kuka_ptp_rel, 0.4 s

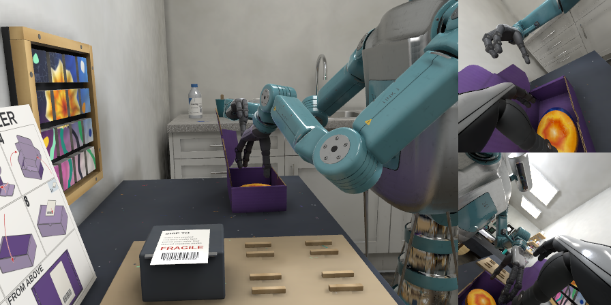R joints 36 41 -10 71 131 -99 -79, 448 -258 189, -9 78 -61, 0 62 79, 84, tips 16 -3 125, 21 96 125, 4 96 126. L joints 49 2 -61 99 30 -75 16, 423 -129 90, 4 -6 -100, -55 83 -7, 90, tips 15 6 124, 21 -100 126, 4 -99 125. Torso joints 299. Base. Camera 468 878 322, 2 -98 -18, -100 -2 -2

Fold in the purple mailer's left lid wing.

R: PTP_REL {A1 -0.02, A2 0.02, A3 0.03, A4 -0.09, A5 0.03, A6 -0.08, A7 -0.07}
R: GRIP(84.3)
L: PTP_REL {A1 -3.33, A2 11.66, A3 7.13, A4 8.62, A5 13.59, A6 12.35, A7 -11.68}
L: GRIP(96.0)
L: SET_thumb({thumb_x 0.0, thumb_y 0.9, thumb_z 0.0})
L: SET_index({index_x 0.0, index_y -1.8, index_z -0.4})
L: SET_middle({middle_x 0.0, middle_y -1.7, middle_z 0.1})
